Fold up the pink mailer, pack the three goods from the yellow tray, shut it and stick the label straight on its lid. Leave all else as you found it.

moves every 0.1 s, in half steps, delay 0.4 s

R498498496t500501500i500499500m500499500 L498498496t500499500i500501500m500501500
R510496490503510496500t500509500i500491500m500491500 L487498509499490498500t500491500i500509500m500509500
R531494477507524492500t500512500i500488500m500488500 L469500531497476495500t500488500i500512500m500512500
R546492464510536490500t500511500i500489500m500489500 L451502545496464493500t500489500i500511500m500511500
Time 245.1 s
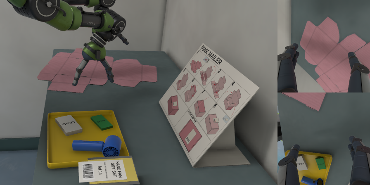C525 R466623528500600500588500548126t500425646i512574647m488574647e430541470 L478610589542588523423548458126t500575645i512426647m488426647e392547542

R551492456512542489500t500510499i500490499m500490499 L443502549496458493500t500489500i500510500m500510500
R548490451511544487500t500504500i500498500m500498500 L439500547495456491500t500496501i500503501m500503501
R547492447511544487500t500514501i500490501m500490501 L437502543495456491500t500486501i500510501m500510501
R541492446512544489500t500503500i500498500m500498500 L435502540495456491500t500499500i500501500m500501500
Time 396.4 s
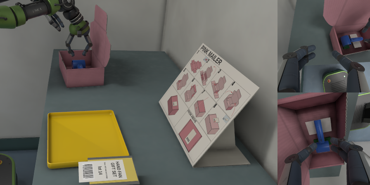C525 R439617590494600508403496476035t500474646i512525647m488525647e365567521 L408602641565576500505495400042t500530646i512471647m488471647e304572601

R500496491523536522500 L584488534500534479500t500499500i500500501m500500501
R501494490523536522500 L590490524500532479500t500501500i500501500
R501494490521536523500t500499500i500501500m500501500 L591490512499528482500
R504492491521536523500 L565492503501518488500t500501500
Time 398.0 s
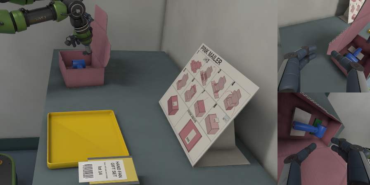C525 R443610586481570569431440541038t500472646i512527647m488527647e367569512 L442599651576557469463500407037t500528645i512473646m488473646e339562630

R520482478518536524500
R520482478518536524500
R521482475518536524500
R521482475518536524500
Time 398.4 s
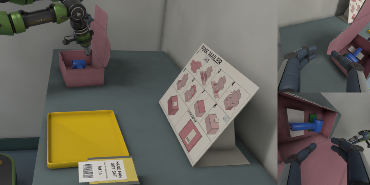C525 R446607583489559580451427547038t500472646i512527647m488527647e366569510 L442599651576557469463500407037t500528645i512473646m488473646e339562630

R520480473516536525500
R521482472516536525500
R521482472516536525500
R520484471517536527500
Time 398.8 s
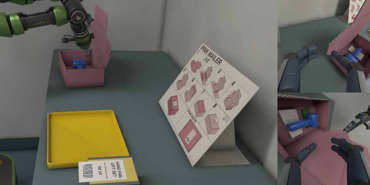C525 R451603579501548588476415546038t500472646i512527647m488527647e366569507 L442599651576557469463500407037t500528645i512473646m488473646e339562630

R521484468517536527500
R522486465517536527500
R522486465515534528500
R521486463515534528500
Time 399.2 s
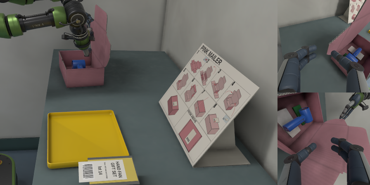C525 R455600575512541590496409541038t500472646i512527647m488527647e365569506 L442599651576557469463500407037t500528645i512473646m488473646e339562630

R521486463515534528500
R518490463516534530500
R518490463516532530500
R518492463514532531500
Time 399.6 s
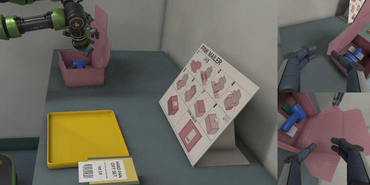C525 R460598569527535590523407529038t500472646i512527647m488527647e365570504 L442599651576557469463500407037t500528645i512473646m488473646e339562630

R517492461514532531500
R517494461515530533500
R516496462515530533500
R517496464515530535500
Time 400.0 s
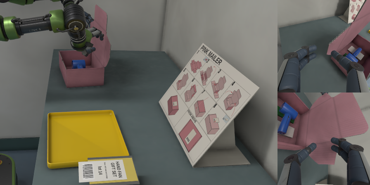C525 R463596563538532587541410515038t500472646i512527647m488527647e364570503 L442599651576557469463500407037t500528645i512473646m488473646e339562630

R516498466515528535500
R515500469515526535500
R514502472513526536500
R514504476514524538500
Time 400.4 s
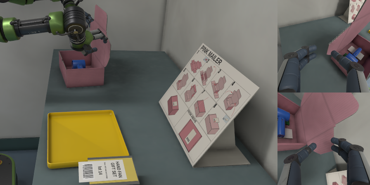C525 R467595555548533581562421496038t500472646i512527647m488527647e365570501 L442599651576557469463500407037t500528645i512473646m488473646e339562630

R517504482513522541500
R518506488513520541500
R517508493511518542500
R515506494511516542500
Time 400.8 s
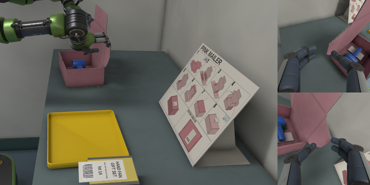C525 R470596550553538576576438479038t500472646i512527647m488527647e368569500 L442599651576557469463500407037t500528645i512473646m488473646e339562630

R513506495510514544500
R513504495510514544500
R512504496510514544500
R510500497508512544500
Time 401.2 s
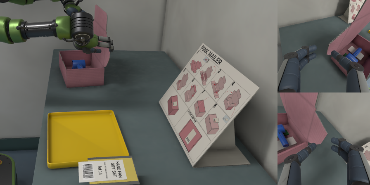C525 R473597549551545573584458467038t500472646i512527647m488527647e372568500 L442599651576557469463500407037t500528645i512473646m488473646e339562630

R509500500507510542500
R511498512505508529500
R513498525
R509498525
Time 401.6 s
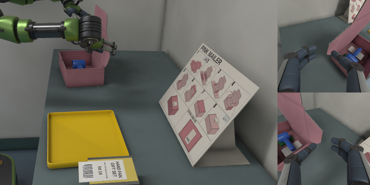C525 R476599548543554572589487457038t500472646i512527647m488527647e380565500 L442599651576557469463500407037t500528645i512473646m488473646e339562630

hold
hold
hold
hold
